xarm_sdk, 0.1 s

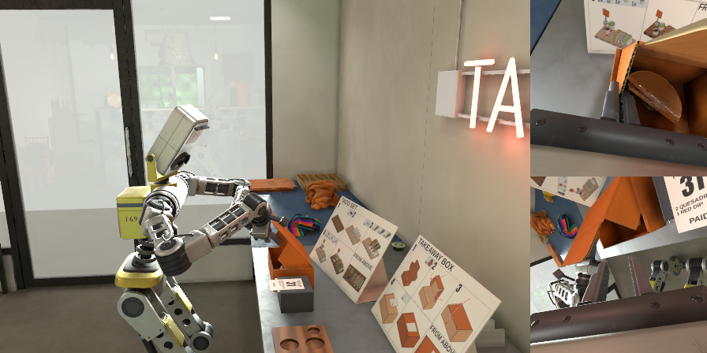R 426 -206 237, 22 66 -72, -14 -70 -70, 30. L 477 38 122, 79 2 -61, 1 -100 -2, 2. Base. Camera 366 -1575 757, 4 97 -22, 100 -4 -2
right.set_servo_cartesian([425.9, -206.2, 237.2, -135.8, -3.6, -14.8])
right.set_gripper_position(232)
left.set_servo_cartesian([477.5, 37.7, 121.6, -178.5, -52.2, -0.4])
left.set_gripper_position(16)
base.move(0.0, 0.0, 0.0)

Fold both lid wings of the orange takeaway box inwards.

right.set_servo_cartesian([431.6, -204.2, 240.0, -128.2, 7.8, -12.5])
left.set_servo_cartesian([477.5, 37.7, 121.1, -178.5, -52.0, -0.3])
left.set_gripper_position(0)
base.move(-0.1, -0.1, 0.0)
